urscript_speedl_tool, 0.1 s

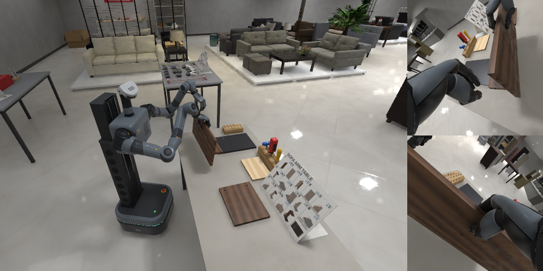R -16 824 1339, -1 100 -1, 92 1 39, 11, tips 17 36 123, 25 64 125, 6 63 125, -14 62 121. L -48 800 1600, -1 100 0, -83 -1 56, 11, tips 17 -33 124, 25 -60 125, 6 -61 125, -14 -60 121. Base. Camera 1799, -1 56 83, 100 1 0

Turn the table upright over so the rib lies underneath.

speedl(in_tool([0.000, 0.000, 0.000, 0.00, 0.00, 0.00]), a=5) # right
rq_move(255) # right
set_thumb([0.000, 0.000, 0.000]) # right
set_index([0.000, 0.000, 0.000]) # right
set_middle([0.000, 0.000, 0.000]) # right
set_ring([0.000, 0.000, 0.000]) # right
speedl(in_tool([0.000, 0.000, 0.000, 0.00, 0.00, 0.00]), a=5) # left
rq_move(226) # left
set_thumb([0.000, 0.000, 0.000]) # left
set_index([0.000, 0.000, 0.000]) # left
set_middle([0.000, 0.000, 0.000]) # left
set_ring([0.000, 0.000, 0.000]) # left
set_base([0.000, 0.000, 0.00])
